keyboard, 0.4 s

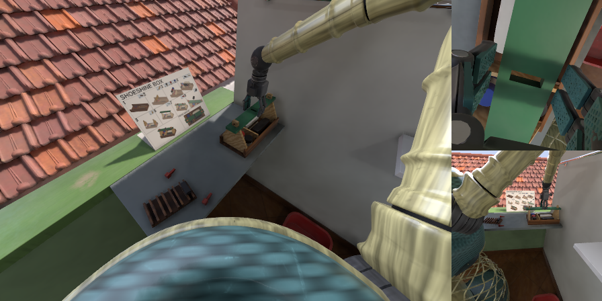R 143 442 664, 0 100 1, 77 0 -64, 72. Base. Camera 609, 0 75 66, 100 0 0

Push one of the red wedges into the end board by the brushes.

> a1 r21 s1 x1
